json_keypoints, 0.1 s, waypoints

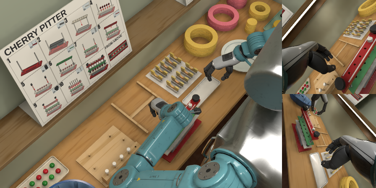R 324 -308 202, 6 5 -100, 78 62 7, 37, tips 15 21 124, 24 73 125, 7 73 125. L 381 -11 200, 7 -2 -100, -96 28 -7, 24, tips 15 -27 124, 24 -66 125, 7 -66 125. Base. Camera -44 588 1383, 38 -44 -82, -76 -65 0
{"right": {"points": [316.9, -314.0, 321.9, 301.1, -325.8, 200.1, 346.1, -290.4, 204.4], "thumb": [15.2, 20.6, 123.9], "index": [23.6, 72.7, 125.3], "middle": [6.6, 73.2, 124.8]}, "left": {"points": [373.0, -8.2, 319.3, 360.3, -4.9, 198.0, 402.4, -17.2, 201.2], "thumb": [15.0, -27.3, 124.0], "index": [24.1, -66.4, 125.4], "middle": [6.5, -66.3, 125.2]}, "base": [0.0, 0.0, 0.000]}

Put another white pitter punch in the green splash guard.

{"right": {"points": [317.2, -313.1, 321.9, 301.5, -324.8, 200.1, 346.2, -289.8, 204.3], "thumb": [15.4, 20.6, 123.9], "index": [24.0, 72.7, 125.3], "middle": [6.5, 72.8, 124.7]}, "left": {"points": [400.2, 75.4, 277.0, 386.9, 79.4, 155.7, 429.5, 66.5, 158.8], "thumb": [15.1, -26.8, 124.4], "index": [24.0, -66.8, 125.4], "middle": [6.5, -66.4, 125.1]}, "base": [-0.1, 0.1, 0.000]}
